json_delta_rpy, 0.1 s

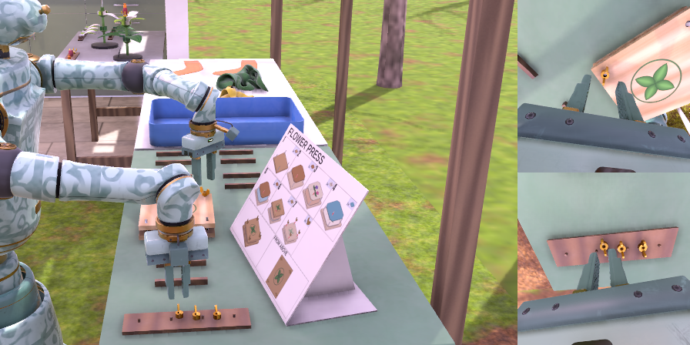R 527 -516 65, 1 0 -100, 99 15 1, 16. L 586 -19 93, 1 0 -100, -70 -72 0, 39. Base. Camera 563 -1607 735, 10 93 -37, 100 -10 2

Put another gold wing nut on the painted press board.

{"right": {"position": {"x": 0.4, "y": 0.0, "z": -6.2}, "rotation": {"roll": -0.4, "pitch": 0.3, "yaw": 0.5}}}
